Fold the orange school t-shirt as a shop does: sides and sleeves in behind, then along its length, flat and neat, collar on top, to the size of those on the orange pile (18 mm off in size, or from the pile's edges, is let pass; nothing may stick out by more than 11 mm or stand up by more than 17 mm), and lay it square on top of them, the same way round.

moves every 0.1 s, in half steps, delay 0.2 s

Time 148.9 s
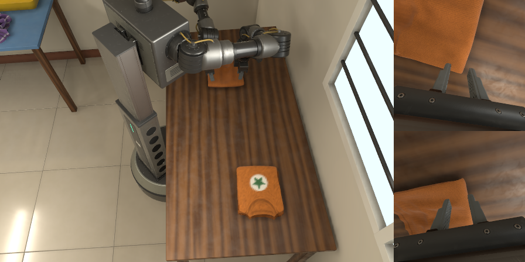C557 R543839554494600500505501400034e573738507 L506839553517598501505500400034e488743606

R498526495503500501500e499520492 L500526496502500499500
R498528495e499522492 L500526496e494528487
R500528496 L498528495502500499500e490536493
R498526496503500501500 L498528496502500499500e490534493
R499524498 L499526498e492528493
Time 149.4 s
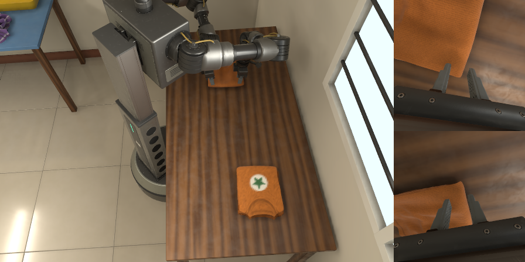C557 R543846552493600502505502400034e572742506 L506845551517598503505502400034e488749603

R498524496 L499524498e493522494
R499522498 L499520498e492522497
R500520500 L499518498e490524498
R500516500 L500516500e489526500
R500512500 L500514500e489524500
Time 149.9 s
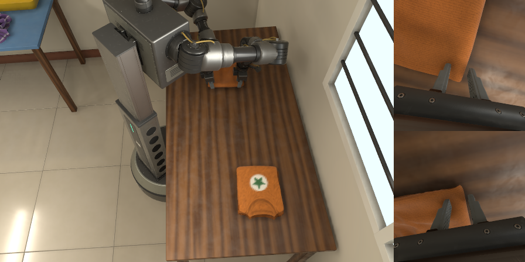C557 R543852551493600503505503400034e571747505 L505852550517598504505503400034e485756602

R500508500 L500508500e494514501
Le497506499
hold
hold
hold
hold
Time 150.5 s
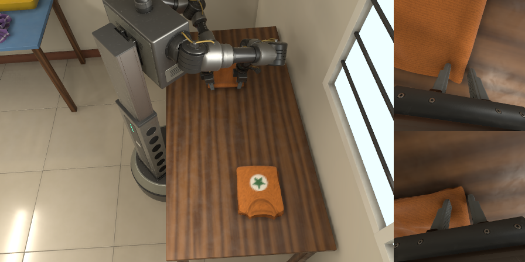C557 R543854551493600503505504400034e571749505 L506854550517598504505503400034e483760602

hold
R498502501500500500496 L501502502500500500496
R499502503 L499502503
L499502503
R500502504498500501497 L500502504500500500497
R500502504 L500502504
R500502504500500500497 L500500504500500500497
R500502504 L500500504
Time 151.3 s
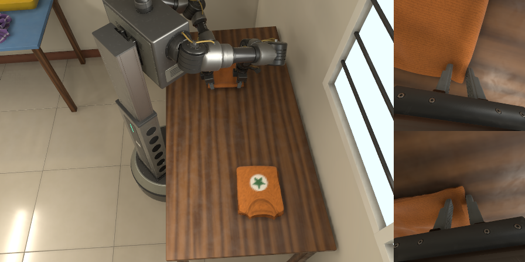C557 R543855552493600503505503400027e570749506 L505854551517598505506504400027e483760602

R500502504500500500497 L500502504498500501497
R501502506 L500502504
R501502506500500500497 L499500507500500500497
R501502506 L499502507
R501502506500500500497 L501502506500500500497
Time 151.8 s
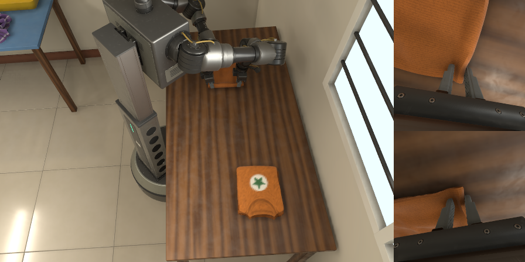C557 R543855553493600503505503400022e570749507 L505854552517598504505503400021e483760604

R501502506 L501502506
R499502507500500500497 L499502507500498500497
hold
R499502503500500500497 L499502503500500500497
L501502502
